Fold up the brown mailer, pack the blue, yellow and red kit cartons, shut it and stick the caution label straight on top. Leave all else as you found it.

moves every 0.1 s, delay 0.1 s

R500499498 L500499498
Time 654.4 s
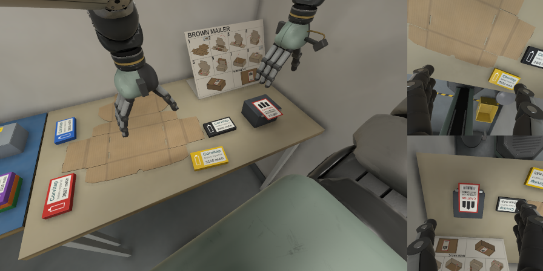C551 R566574374500600501415500447126t500425645i523574647m500574647r477574647e596490304 L466581329500600500584500554126t500576645i523426647m500426647r477426647e431496262 E468551

R500498498 L500498498
R500494499e499496502 L500495498e502497502
R499490499e499491502 L500491499e501492502
R499486498e499487502 L499487499e501488502
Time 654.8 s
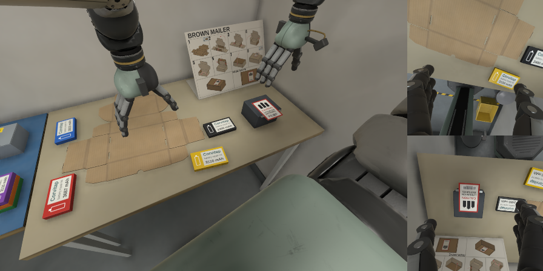C551 R567574374500600501415500447126t500425645i523574647m500574647r477574647e596491304 L466581329500600499584501554126t500576645i523426647m500426647r477426647e431496262 E468551

R500483498e499484502 L499483498e501484501
R500478498e498481502 L500479498e502481501
R500475498e497478501 L500475498e503479500
R499473498e496478501 L500473498e503478500
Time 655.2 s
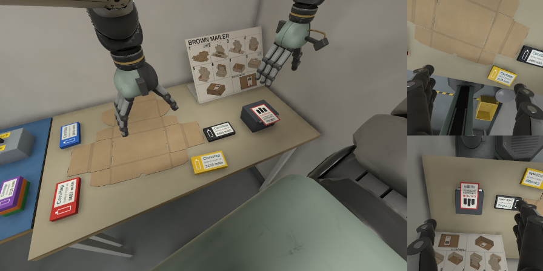C551 R567573374500600501415500447126t500425645i523574647m500574647r477574647e596491304 L466580329500600499584500554126t500576645i523426647m500426647r477426647e431497262 E468551

R499476499e498479502 L500476499e502479501
R500478499e498479502 L499478499e502480502
R500478498e498479502 L499479499e502480501
R499478498e499480502 L500479498e502480501
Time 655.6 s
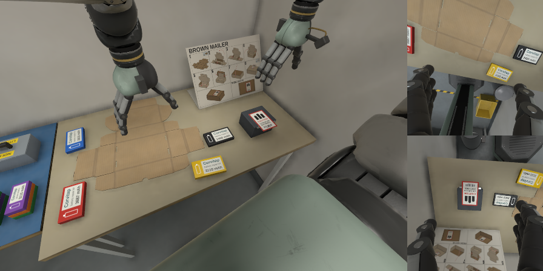C551 R567572374500600501415500447126t500425645i523574647m500574647r477574647e595490303 L466579329500600500584500554126t500576645i523426647m500426647r477426647e431495261 E468551

R499478498e499480502 L500478498e501481501
R500479498e499480502 L500479498e501481502
R500478498e499479502 L499479498e501480502
R500478498e498479502 L499478498e502480501
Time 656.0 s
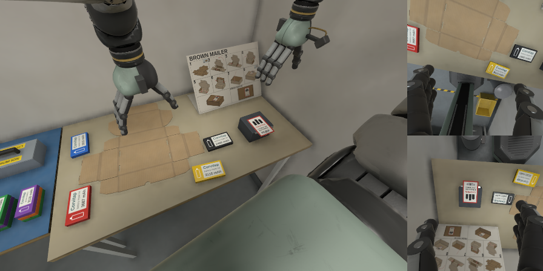C551 R566572374500600501415500447126t500425645i523574647m500574647r477574647e595491303 L466579329500600500584500554126t500576645i523426647m500426647r477426647e431496261 E468551

R500479499e498481502 L500479498e502481501
R499480499e499482503 L500480498e502482502
R499480498e499481503 L500481499e501482502
R500479498e499480502 L500480499e502481502
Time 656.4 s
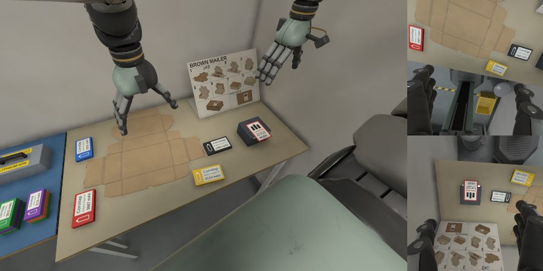C551 R566572374500600501415500447126t500425645i523574647m500574647r477574647e595491303 L466579329500600500584500554126t500576645i523426647m500426647r477426647e431496261 E468551

R500478498e498479502 L499478498e502480501
R500478498e499480502 L499478498e501480501
R499478498e499480502 L500479498e501480502
R499479498e499480503 L500480498e502481502
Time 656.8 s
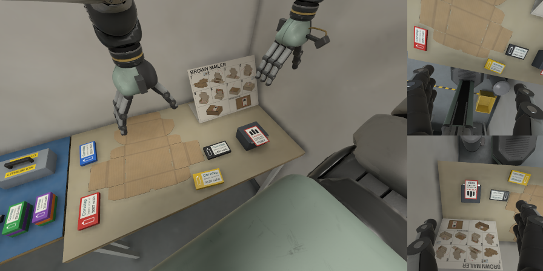C551 R567572374500600501415500447126t500425645i523574647m500574647r477574647e595491303 L466579329500600500584500554126t500576645i523426647m500426647r477426647e431496261 E468551

R500478498e498479502 L500478498e502480501
R500479498e498480502 L500479498e502481501
R499479498e498481502 L499479498e502481501
R499479498e498481502 L499480498e502482502
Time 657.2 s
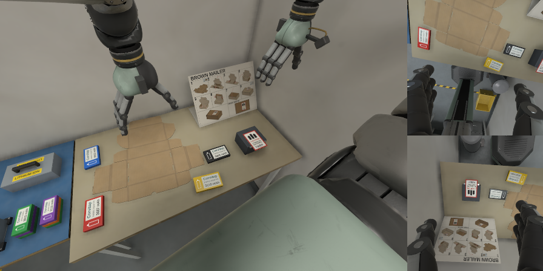C551 R566572374500600501415500447126t500425645i523574647m500574647r477574647e595491303 L466579329500600500584500554126t500576645i523426647m500426647r477426647e431496261 E468551

R500480498e499481503 L500481498e501482502
R500479498e499480503 L500480498e502481502
R500479498e499480503 L500479498e501480502
R500482498e500481503 L499482498e500482503
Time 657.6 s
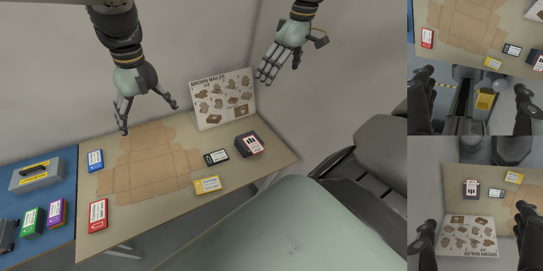C551 R567573374500600501415500447126t500425645i523574647m500574647r477574647e596490303 L466580329500600500584500554126t500576645i523426647m500426647r477426647e431495261 E468551

R499486498e500485504 L499486498e500485503
R499490498e499490503 L500490498e501490502
R500495498 L500495498
R500497499
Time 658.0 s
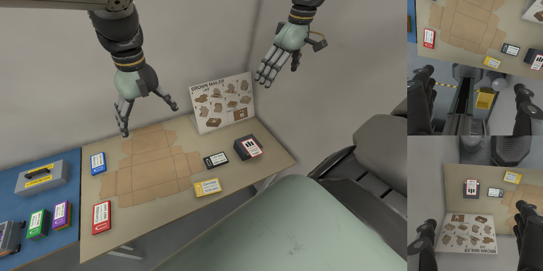C551 R566574374500600500415500447126t500425645i523574647m500574647r477574647e596491304 L466581329500600500584500554126t500576645i523426647m500426647r477426647e431496262 E468551

hold
hold
hold
B503501498
B510504494
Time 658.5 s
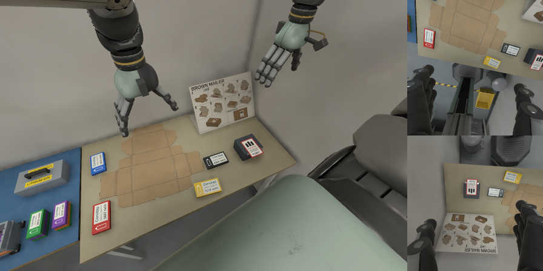C551 R566574374500600501415500447126t500425645i523574647m500574647r477574647e596490303 L466581329500600499584501554126t500576645i523426647m500426647r477426647e431496262 E468551

B520507487
B530510481
B538512476
B545514473
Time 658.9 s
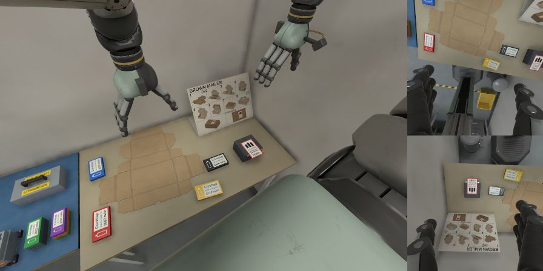C551 R566574375500600501415500447126t500425645i523574647m500574647r477574647e594491306 L465580330499600500584501554126t500576645i523426647m500426647r477426647e429496263 E468551

B548516470
B551516468
B550516469
B547515471
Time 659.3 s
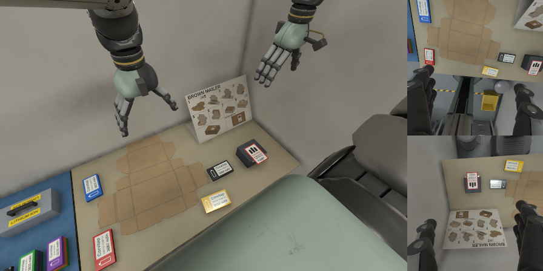C551 R566574375500600500415500447126t500425645i523574647m500574647r477574647e596490304 L466581329500600499584500554126t500576645i523426647m500426647r477426647e431496262 E468551

B542513473
B537511476
B529510481
B519507488
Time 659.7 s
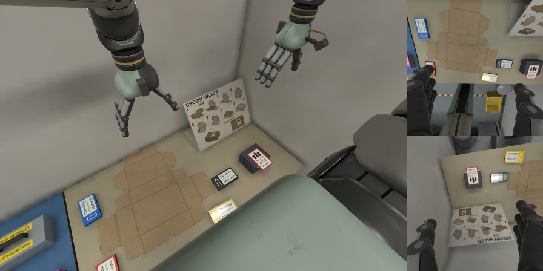C551 R567574374500600501415500447126t500425645i523574647m500574647r477574647e597490303 L466581329500600499584500554126t500576645i523426647m500426647r477426647e432495261 E468551

B509503494
hold
hold
hold
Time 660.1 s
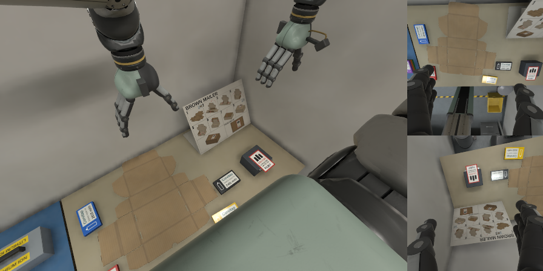C551 R567574374500600500415500447126t500425645i523574647m500574647r477574647e598490302 L467581328500600499584500554126t500576645i523426647m500426647r477426647e432495260 E468551

hold
hold
hold
hold
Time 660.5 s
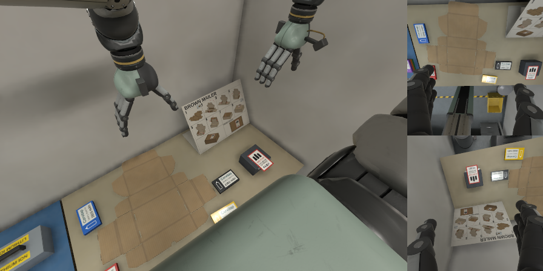C551 R566574375500600501415500447126t500425645i523574647m500574647r477574647e595490304 L466581329500600500584501554126t500576645i523426647m500426647r477426647e430496262 E468551

hold
hold
hold
E512504
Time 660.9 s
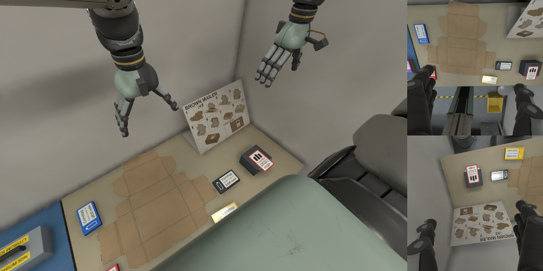C551 R567574374500600501415500447126t500425645i523574647m500574647r477574647e596490303 L466581329500600500584500554126t500576645i523426647m500426647r477426647e431495262 E468551

E539511
E571521
E596528
E602530
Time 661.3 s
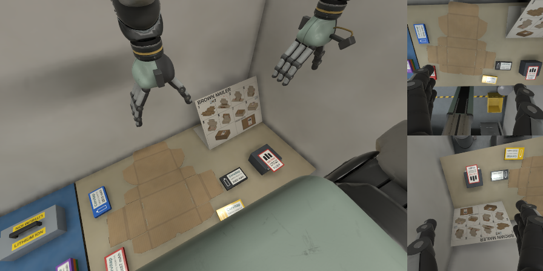C554 R586573365500600501409500459126t500425645i523574647m500574647r477574647e605489291 L480580334500600500591501542126t500576645i523426647m500426647r477426647e436495272 E476553

E587525
L499499498 E556516
hold
hold
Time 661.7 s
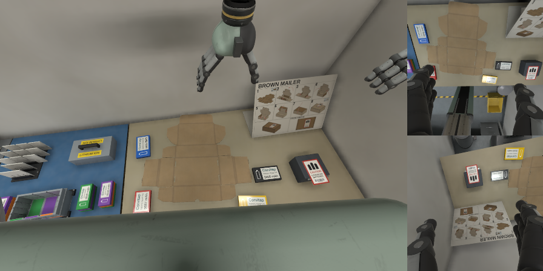C560 R631570326500600501400500496126t500425645i523574647m500574647r477574647e621487250 L522577337500600500600500504126t500576645i523426647m500426647r477426647e457492296 E498559

hold
hold
hold
hold
R490511487500500501500t500501500i500499500m500499500r500499500 L491510499500490498500t500498500i500502500m500502500r500502500
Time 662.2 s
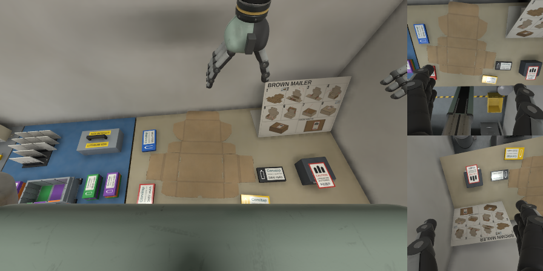C561 R635570321500600501400500500126t500425645i523574647m500574647r477574647e622487246 L525577336499600500600501501126t500576645i523426647m500426647r477426647e460492298 E500560

R482524476500500502500t500505500i500495500m500495500r500495500 L483521500500479496500t500495500i500505500m500505500r500505500
R478529473500500503500t500508500i500492500m500492500r500492500 L480525501500476496500t500492500i500508500m500508500r500508500
R477529473500500503500t500510500i500490500m500490500r500490500 L479525501499476496500t500490500i500510500m500510500r500510500
R477529476500500503500t500510500i500490500m500490500r500490500 L481525501498476496500t500490500i500511500m500511500r500511500
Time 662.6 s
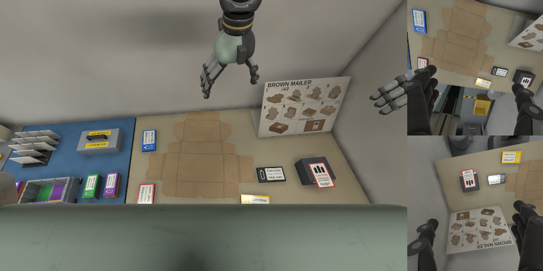C561 R629579314497600500400497500122t500429645i523569647m500569647r477569647e628493238 L520585337503600500597497525122t500571645i523431647m500431647r477431647e450498304 E500560

R477530478500500503500t500508500i500489500m500489500r500489500 L481525501498476497500t500491500i500511500m500511500r500511500
R477531479500500504500t500507499i500489499m500489499r500489499 L482525501498477497500t500493500i500511500m500511500r500511500
R477531480500500504500t500506499i500489499m500489499r500489499 L482525501498477497500t500494500i500511500m500511500r500511500
R476531480500500504500t500506500i500490500m500490500r500490500 L481524501497476496500t500494500i500511500m500511500r500511500
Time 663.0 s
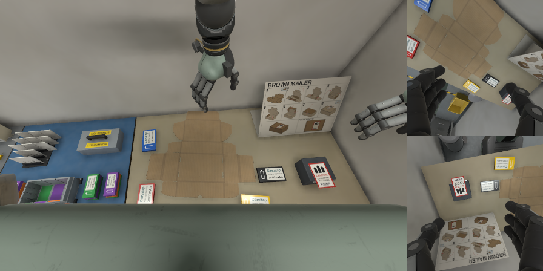C561 R619593304492600501400492500099t500439646i523555647m500555647r477555647e636502231 L512597338509600499581493558098t500560646i523445647m500445647r477445647e438507310 E500560

R474532481500500504500t500507499i500489500m500489500r500489500 L480525501497476496500t500493500i500511500m500511500r500511500
R473531484500500504500t500508499i500489500m500489500r500489500 L480525501497477496500t500492499i500511500m500511500r500511500
R473531487500500504500t500510500i500488500m500488500r500488500 L480525501497477496500t500491499i500512500m500512500r500512500
R473533491499500504500t500510500i500488500m500488500r500488500e510521513 L481525501497476496500t500490500i500512500m500512500r500512500e477520502
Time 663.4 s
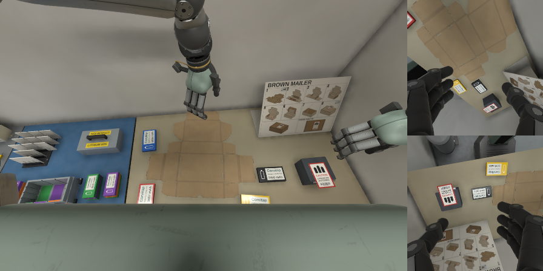C561 R608608297486599501401486501079t500447645i523543646m500543646r477543646e641512229 L505608339515599499555492583079t500554646i523457647m500457647r477457647e427517313 E500560

R472533495499500505500t500510500i500488500m500488500r500488500 L481525501496476497500t500490500i500512500m500512500r500512500
R472532497499500506500t500510500i500489500m500489500r500489500 L481525501495477497500t500490500i500506500m500506500r500506500
R472532498498499506500t500510500i500495500m500495500r500495500 L481525501495477496500t500490500i500505500m500505500r500505500
R471532499498499506500t500511500i500496500m500496500r500496500 L481525501495477496500t500490500i500504500m500504500r500504500
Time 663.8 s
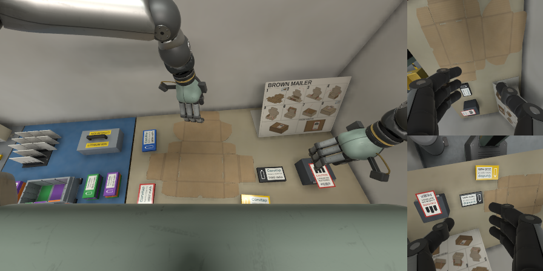C561 R596623294479598499402479501055t500457645i523529647m500529647r477529647e646523236 L497619339520598499521496598056t500543645i523470647m500470647r477470647e416527313 E500560

R471531501499500505500t500511500 L481525501494478496500t500489500
R474527504500501504500t500502500e504582509 L483523500495480497500t500498500i500501500m500501500r500501500
R476524506501501503500t500508498i500495499m500495499r500495499e497577509 L484520501495481497500t500494499i500505499m500505499r500505499e486517495
R475522510503500502500t500502500i500499500m500499500r500499500e491562515 L485519500495481497500t500498500i500501500m500501500r500501500
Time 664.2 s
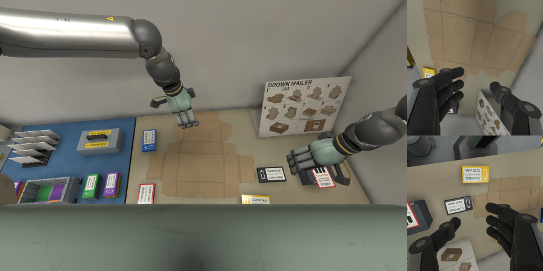C561 R584636295471596496404471502041t500467645i523526646m500526646r477526646e650549242 L489629340526597499487504599042t500533645i523474647m500474647r477474647e407536311 E500560

R473526513503500502500t500505500i500501500m500501500r500501500e488548519 L483522501494479497500t500494500
R471527517502501502500t500502500i500501500m500501500r500501500e487539524 L480527500493478496500t500498500i500500499m500500499r500500499
R471525521502501503500t500508498i500496499m500496499r500496499e487530525 L480526502493478496500t500492498i500504499m500504499r500504499
R472524522502500503500t500501500i500501500m500501500r500501500e486525525 L481525502492478496500t500498500i500499500m500499500r500499500
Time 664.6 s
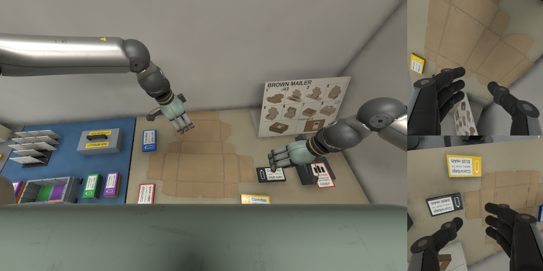C561 R571650303467594500406467501036t500471645i523525646m500525646r477525646e644576252 L481642341531595499454516587036t500530645i523476646m500476646r477476646e397548307 E500560

R473523524501500503500t500503500i500499500m500499500r500499500e484523528 L481525501492478496500t500498500
R475521526501501503500t500499501i500503501m500503501r500503501e482523527 L482524501492478496500
R474521528501501504500 L481525500491478497500
R475520529500500504500 L481525501491478497500
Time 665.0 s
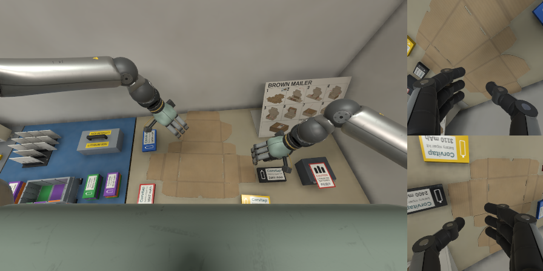C561 R561659313463593501407463501033t500474644i523524646m500524646r477524646e639583261 L475652342536593499432528568034t500527645i523475646m500475646r477475646e393554303 E500560

R477518530500500504500 L482525501491479497500
R477517531501500503500 L482525501491479497500
R477516532501500503500 L482525501491479496500
R478515533500501503500 L482525501490478496500
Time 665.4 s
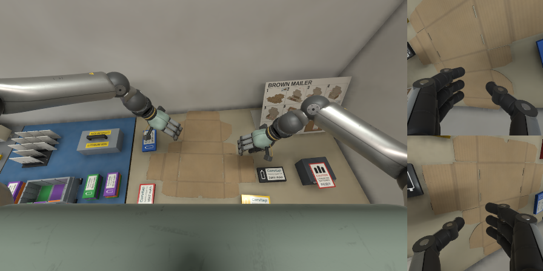C561 R551668326457590501410457501035t500473645i523525647m500525647r477525647e628594271 L467664342541591498415539537035t500527645i523475647m500475647r477475647e389563298 E500560

R479514535500501503500 L481526501489478496500
R483511528501500503500 L485520500492483497500
R492504513 L493510499496492499500
R499499502
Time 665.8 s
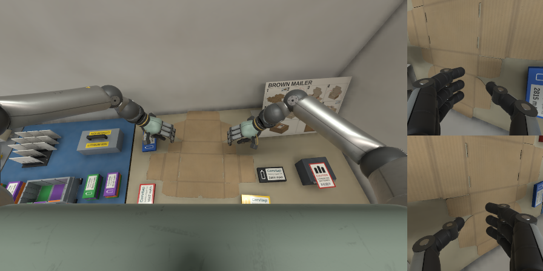C561 R541675341453588501412453501035t500473645i523525647m500525647r477525647e617600281 L459675343547588499412547502035t500527645i523475647m500475647r477475647e386570294 E500560

hold
L501498498501500500500
hold
hold
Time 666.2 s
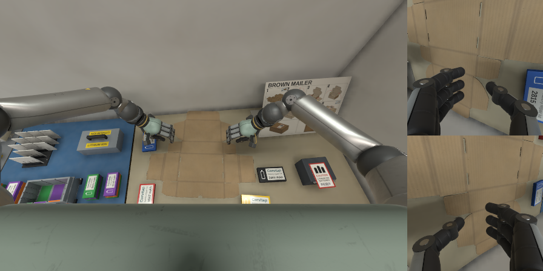C561 R541675342453588501412453501035t500473645i523525647m500525647r477525647e616600282 L459675343547588499412547502035t500527645i523475647m500475647r477475647e386571294 E500560

hold
hold
hold
hold
R507516498500501500500 L498516498e507505505
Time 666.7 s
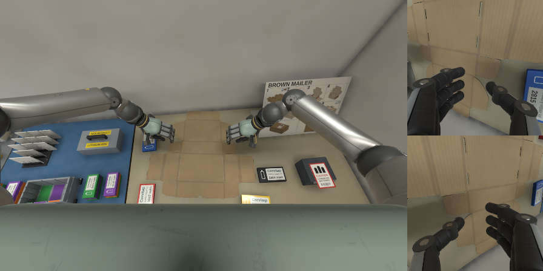C561 R541675342453588501412453501035t500473645i523525647m500525647r477525647e616600281 L459675343547588499412547502035t500527645i523475647m500475647r477475647e386570294 E500560

R512532498 L496533497
R512537498 L497537497
R508532499 L499531498
R503526499500501500500 L501524498
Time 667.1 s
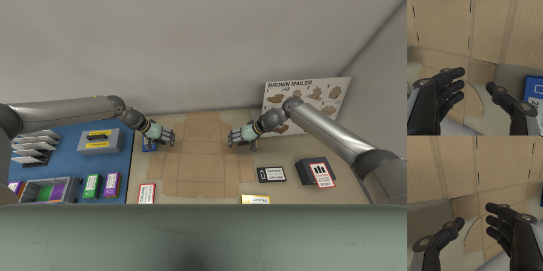C561 R545686341453588501412453502035t500473645i523526647m500526647r477526647e615602280 L458686343547588499412547502035t500527645i523475647m500475647r477475647e389575295 E500560

R499520499 L501518498
R498514498 L501511498
R499508499 L500506499
R500503499 L500502499
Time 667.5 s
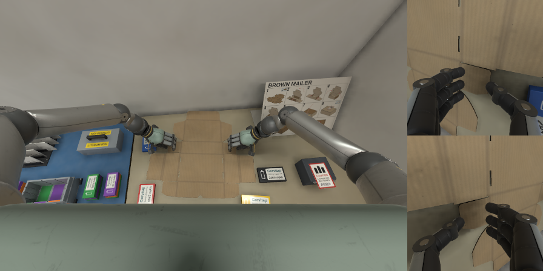C561 R546696341453588501412453503035t500473645i523526647m500526647r477526647e612606279 L458695342547588499412547502035t500527645i523475647m500475647r477475647e393581296 E500560

R500500499
hold
hold
R500500499 L500500499
R500501499 L500501499
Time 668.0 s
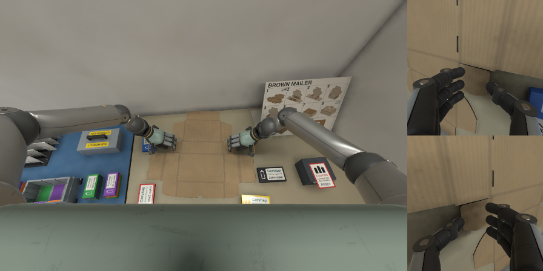C561 R546697341453588502412453503035t500473645i523526647m500526647r477526647e612606279 L458696342547588499412547502035t500527645i523475647m500475647r477475647e393581296 E500560

L500501499
hold
hold
R500500499 L500500499
R500501499 L500501499
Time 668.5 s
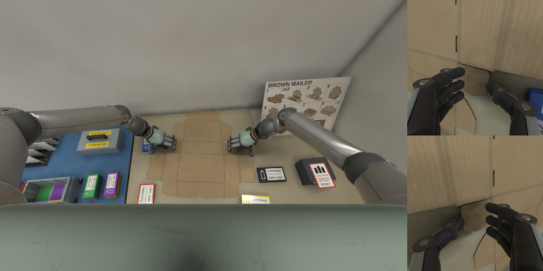C561 R546697341453588502412453503035t500473645i523526647m500526647r477526647e611606279 L458696342547588499412547502035t500527645i523475647m500475647r477475647e393582296 E500560

R500501499
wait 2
Rt500499501 L501501499
Lt500501500
Rt500498501 L500501499
hold
Lt500502501
hold
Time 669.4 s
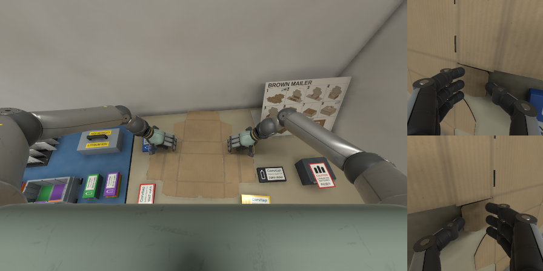C561 R546698341453588502412453503034t500474645i523526647m500526647r477526647e611606280 L458697342547589499412547502034t500526644i523475647m500475647r477475647e394582296 E500560

Rt500497501 L501501499
R496500499500499500500 L505501499500501499500t500503501
R492500499500498500500 L509500499
R490500499 L510500499
R490501499 L511501498t500503501
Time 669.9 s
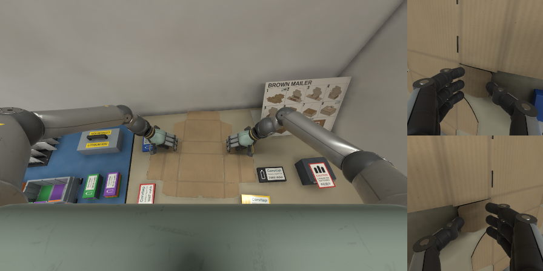C561 R544697342454589501411454502036t500472645i523526647m500526647r477526647e610606281 L460697343547588499412547503035t500528645i523475647m500475647r477475647e394582297 E500560

R492502499 Lt500501501
Rt500502500 Lt500499501
R495501499 L506501498
R495498499t500504500 L506498498t500497501
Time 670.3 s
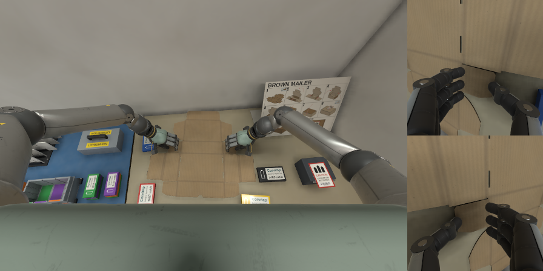C560 R543697342455589501411455502040t500468646i523526647m500526647r477526647e610606282 L461696343546589499411546502040t500532645i523475647m500475647r477475647e395582298 E500560

R495495498t500505500 L505496498t500495500
R495492498t500507499 L505493498t500493500
R496487498t500509498 L505488498t500491499
R495484498t500511498 L505484498t500489498
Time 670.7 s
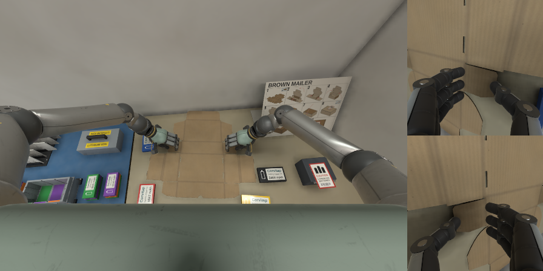C561 R543695341454589501411454502041t500466646i523526647m500526647r477526647e610606280 L462694342546589499411546502042t500534647i523475647m500475647r477475647e394581296 E500560

R492481498t500512498 L509480499t500488498
R488479499t500512498 L513478499t500487497
R483480499t500512497 L518480499t500487497e502492505
R481484499t500512497 L519485499t500487497e505494507
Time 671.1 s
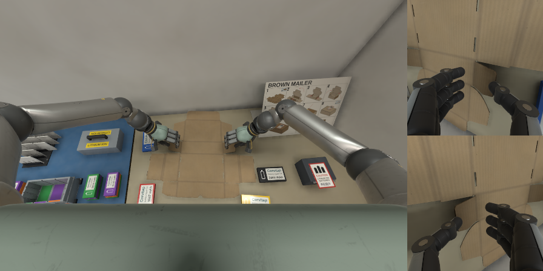C561 R540686342454589501411454502038t500470646i523526647m500526647r477526647e612604282 L464686342546589499411546502039t500531646i523475647m500475647r477475647e392578297 E500560

R486492499 L515492499t500488497
R493499499500499501500 L509498499t500490498
Rt500502500
Rt500499501 Lt500499501
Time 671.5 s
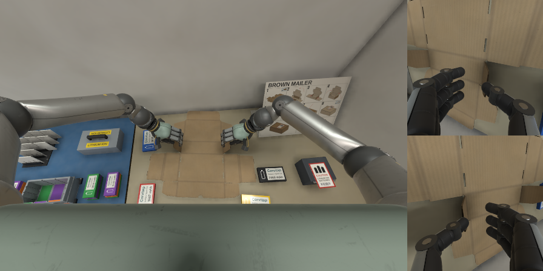C561 R536683342454589501411454501027t500481642i523526647m500526647r477526647e611604283 L469682342546589499411546503026t500519642i523475647m500475647r477475647e393575298 E500560

Rt500497502 Lt500503502
Rt500495502 Lt500506503
Rt500493503 L501502499t500509503
Rt500492503 Lt500510503
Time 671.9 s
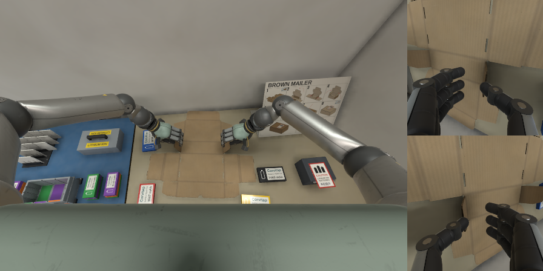C561 R536683342454589501411454501028t500480643i523526647m500526647r477526647e611604283 L469682342547588499412547503025t500517642i523475647m500475647r477475647e392575298 E500560

Rt500492503 Lt500511503
Rt500493502 Lt500511503
Rt500494501 Lt500511503
R498502499500500499500 L501502499500500501500t500509503
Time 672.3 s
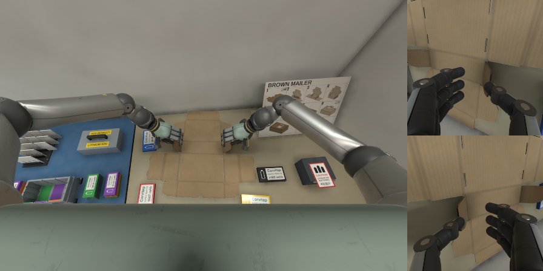C560 R536682342454589501411454501035t500473645i523526647m500526647r477526647e611604284 L468682343546589499411546503033t500525644i523475647m500475647r477475647e392575299 E500560

R501497498500501493500 L499497499500500507500
R506494498500501487500 L495494499501501513500
R516503498500501486500t500502500 L485503499501501514500t500497499
R521517498500500488500t500503500 L479516499501500512500t500495498
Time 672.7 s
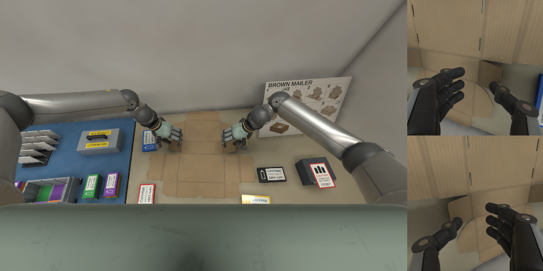C561 R540683341469595501405469503038t500470646i523526647m500526647r477526647e609602286 L465682342532595499405532504040t500533647i523475647m500475647r477475647e395572301 E500560

R517528498t500503499 L482527499500499507500
R507530499 L492530499500500502500t500496499
R492524499500500502500 L507525498500500498500
R480514500501501504500 L519515498500500496500
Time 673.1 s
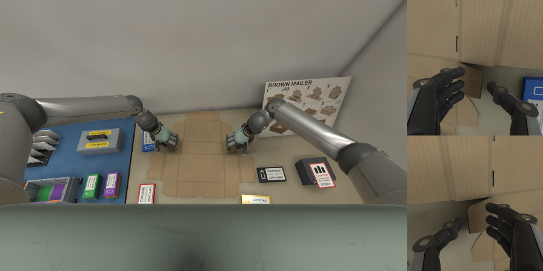C561 R543695341473596501404473502035t500473645i523526647m500526647r477526647e606605285 L462694342527596499404527503036t500528645i523475647m500475647r477475647e399578302 E500560

R476497499501501506500 L524498499500500495500
R475483499500500508500 L526484498500500492500e502497502
R474478500500500511500 L527479498500500488500
R471482499501500514500 L528482498500500486500
